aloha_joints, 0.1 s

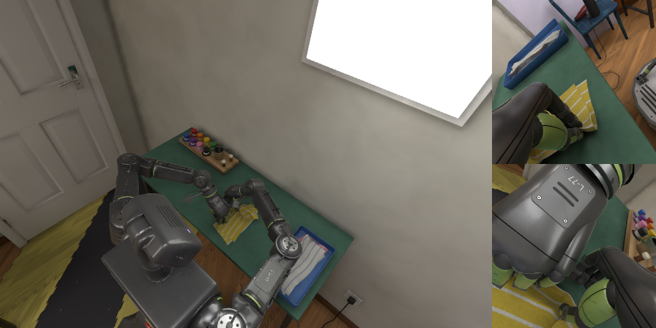R joints 79 -2 -86 63 98 -59 -36, 472 167 38, 0 -3 -100, -9 100 -3, 37, tips 15 21 124, 21 73 125, 4 73 125, -13 73 121, -28 75 109. L joints 76 61 -90 116 104 -52 -44, 372 153 30, 0 -2 -100, -1 100 -2, 0, tips 12 -39 125, 17 -51 125, 5 -51 126, -12 -47 122, -28 -49 110. Torso joints 331. Base. Camera -64 -327 1076, 54 43 -72, 66 -75 5
[1.327, 1.071, -1.567, 2.033, 1.811, -0.907, -0.761, 0.00, 0.012, -0.039, 0.125, 0.017, -0.051, 0.125, 0.005, -0.051, 0.126, -0.012, -0.047, 0.122, -0.028, -0.049, 0.110, 1.372, -0.034, -1.500, 1.095, 1.714, -1.024, -0.635, 0.39, 0.015, 0.021, 0.124, 0.021, 0.073, 0.125, 0.004, 0.073, 0.125, -0.013, 0.073, 0.121, -0.028, 0.075, 0.109, 0.331, 0.000, 0.000, 0.000]

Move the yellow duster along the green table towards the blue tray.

[1.328, 1.071, -1.566, 2.033, 1.811, -0.908, -0.760, 0.00, 0.018, -0.065, 0.115, 0.020, -0.035, 0.119, 0.004, -0.043, 0.121, -0.012, -0.047, 0.122, -0.028, -0.049, 0.109, 1.396, -0.032, -1.498, 1.102, 1.730, -1.034, -0.625, 0.39, 0.015, 0.020, 0.125, 0.021, 0.073, 0.125, 0.004, 0.074, 0.126, -0.013, 0.072, 0.121, -0.028, 0.074, 0.109, 0.331, 0.000, 0.000, 0.000]
